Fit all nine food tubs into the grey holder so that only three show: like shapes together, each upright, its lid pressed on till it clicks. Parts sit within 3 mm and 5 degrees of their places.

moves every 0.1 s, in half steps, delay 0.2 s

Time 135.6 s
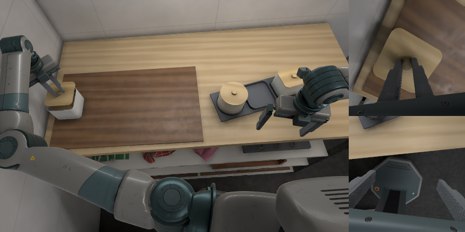C564 R580678319500600500598500481128e663623326 L369700373500600500576500565020e390642291

L501512492
L502512496
L502512498
L502512496
L500514496
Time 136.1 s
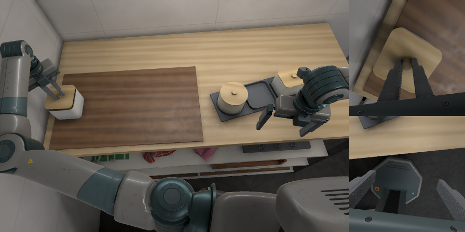C564 R580678319500600500598500481128e663623326 L368703372500600500576500565020e390642289

L500518496
L502520498
L502522498
L502528498
L502532498
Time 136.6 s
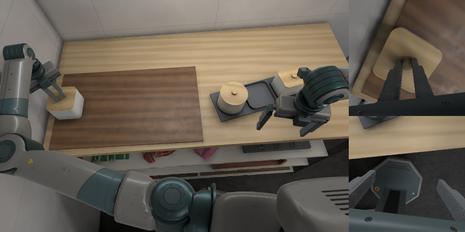C564 R580678319500600500598500481128e663623326 L368706372500600500576500565020e389642289

L502532498
hold
hold
hold
L500516498
L500504498
